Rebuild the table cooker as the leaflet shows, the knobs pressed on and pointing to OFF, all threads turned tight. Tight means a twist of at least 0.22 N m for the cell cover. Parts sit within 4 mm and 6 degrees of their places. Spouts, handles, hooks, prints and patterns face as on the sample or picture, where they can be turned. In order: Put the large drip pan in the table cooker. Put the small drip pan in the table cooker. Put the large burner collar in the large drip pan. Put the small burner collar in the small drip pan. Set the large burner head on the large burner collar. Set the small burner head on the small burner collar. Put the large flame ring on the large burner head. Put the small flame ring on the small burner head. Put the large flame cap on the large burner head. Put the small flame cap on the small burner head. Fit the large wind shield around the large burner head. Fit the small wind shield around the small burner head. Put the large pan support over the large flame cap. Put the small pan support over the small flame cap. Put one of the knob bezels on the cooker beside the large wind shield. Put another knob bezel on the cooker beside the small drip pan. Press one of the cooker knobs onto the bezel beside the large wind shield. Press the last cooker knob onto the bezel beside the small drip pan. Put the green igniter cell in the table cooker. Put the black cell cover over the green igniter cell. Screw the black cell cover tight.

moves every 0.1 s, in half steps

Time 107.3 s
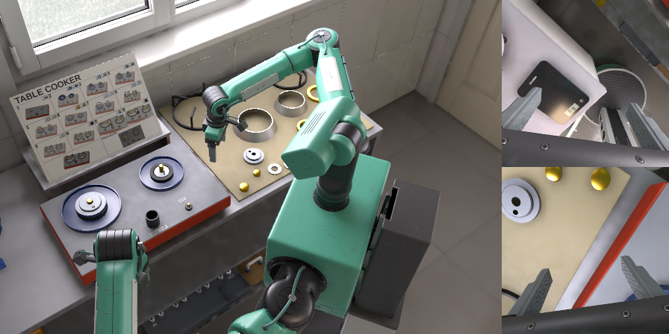C548 R487831558500600501474501403090e567751596 L446782395501600500536500593110e461751307

R588530548e602522504
R588530548500500500500
R588532550
R586534548
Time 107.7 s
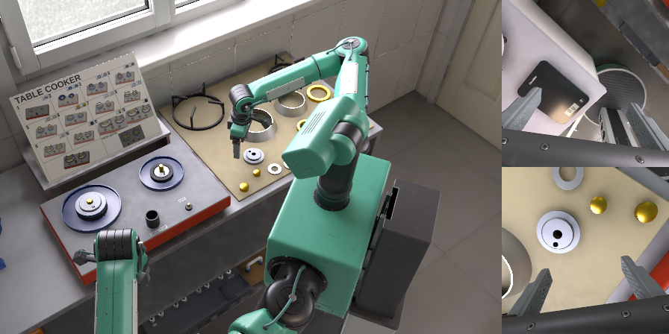C548 R506838570500600500474500403090e591757595 L446782395501600500536500593110e461751307

R568538537500502500500
R550544527
R529536516
R513522508
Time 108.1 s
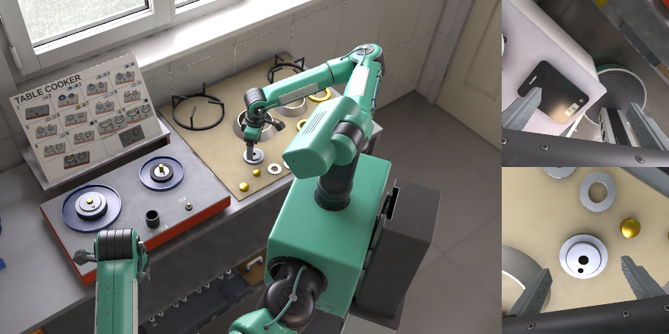C548 R516846575500600500474500404090e603761592 L446782395500600500536500593110e461751307

R505508503
hold
hold
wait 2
R500500498
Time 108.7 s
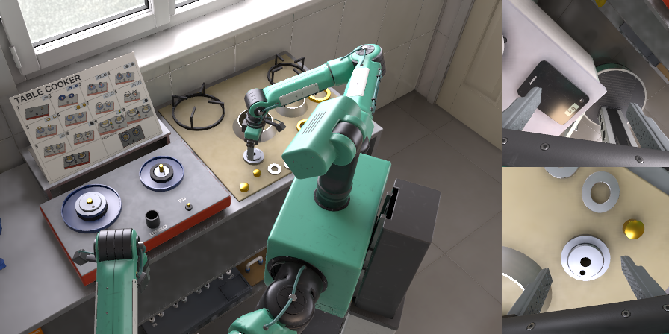C548 R516847576500600500474500404090e603761592 L446782395500600500536500593110e461751307

R498500498
R500498498
hold
hold
hold
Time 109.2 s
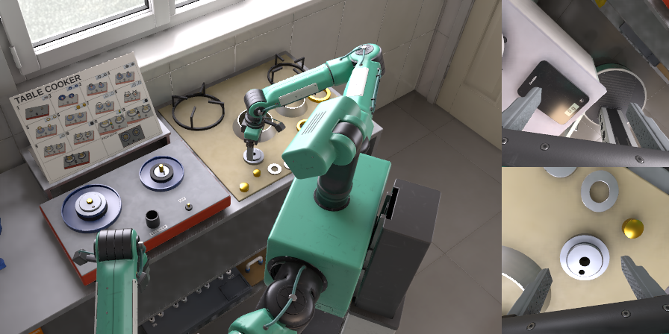C548 R516847575500600500474500404090e602761592 L446782395500600500536500593110e461751307

R502512500
R502524500
R500530500
R500532500
